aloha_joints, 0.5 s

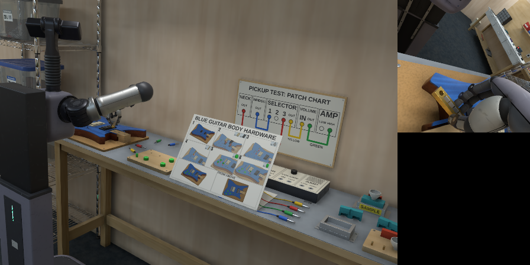R joints 116 37 65 100 -34 -71 -84, 400 -16 109, 0 -1 -100, -65 76 0, 10, tips 13 29 104, 19 51 105, 5 51 105, -8 36 47. Torso joints 774. Base. Camera -936 -1417 655, 80 52 -28, 56 -82 8
[2.017, 0.640, 1.128, 1.747, -0.590, -1.232, -1.466, 0.12, 0.013, 0.029, 0.104, 0.019, 0.051, 0.105, 0.005, 0.051, 0.105, -0.008, 0.036, 0.047, 0.774, 0.000, 0.000, 0.000]

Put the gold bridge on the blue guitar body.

[2.043, 0.272, 1.109, 1.596, -0.556, -0.827, -0.984, 0.00, 0.015, 0.046, 0.098, 0.018, 0.043, 0.102, 0.005, 0.042, 0.101, -0.008, 0.035, 0.048, 0.775, 0.000, 0.000, 0.000]
